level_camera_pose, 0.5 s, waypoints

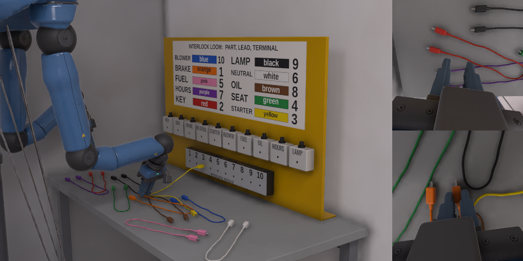R -202 575 1863, -36 88 30, 65 0 76, 13. L -444 461 2130, 23 97 10, 41 0 -91, 24. Base. Camera 596, 0 18 98, 100 2 0
R450644716464588530565500576013 L389615782523597510541500409024 B500500500

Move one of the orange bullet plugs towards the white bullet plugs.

R455628713468588535574500567000
